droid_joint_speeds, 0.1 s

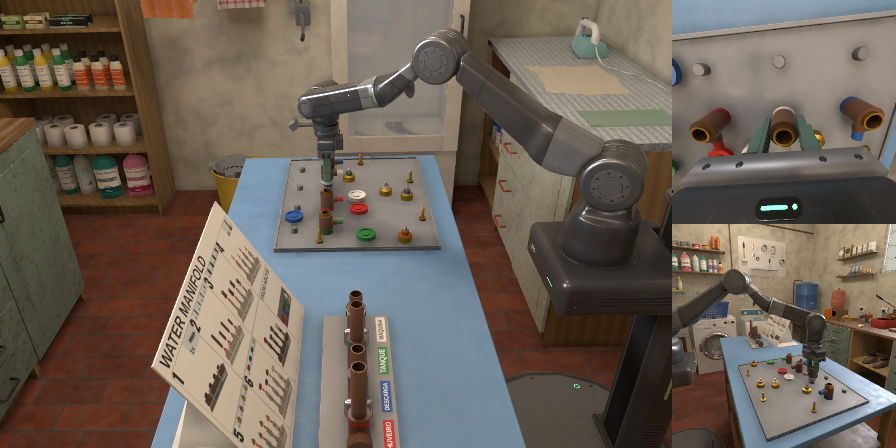R joints 28 69 38 0 73 -28, 662 -390 56, 0 0 -100, 0 -100 0, 34. Torso joints 496. Base. Camera 602 1077 791, 2 -85 -52, -100 -1 -3

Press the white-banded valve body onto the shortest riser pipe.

[-0.11, -0.29, 0.20, 0.00, 0.09, 0.11, 0.78, 0.000, 0.000, 0.000, 0.00]
